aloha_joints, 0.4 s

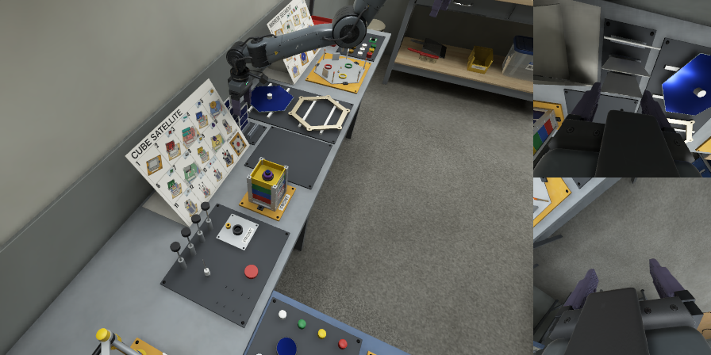R joints -18 102 -44 129 -29 -23 112, 170 -440 278, 0 0 -100, 0 -100 0, 94. L joints 15 14 35 56 -9 -76 -9, 426 546 123, 0 0 -100, 34 -94 0, 73. Torso joints 770. Base. Camera -346 1177 862, 46 -46 -76, -70 -71 0
[0.266, 0.241, 0.615, 0.969, -0.157, -1.324, -0.152, 0.78, -0.308, 1.784, -0.773, 2.246, -0.514, -0.394, 1.955, 1.00, 0.770, 0.000, 0.000, 0.000]

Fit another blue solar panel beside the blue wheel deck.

[0.207, 0.194, 0.669, 1.267, -0.207, -1.534, -0.169, 0.68, -0.308, 1.783, -0.773, 2.246, -0.514, -0.395, 1.954, 1.00, 0.770, 0.000, 0.000, 0.000]
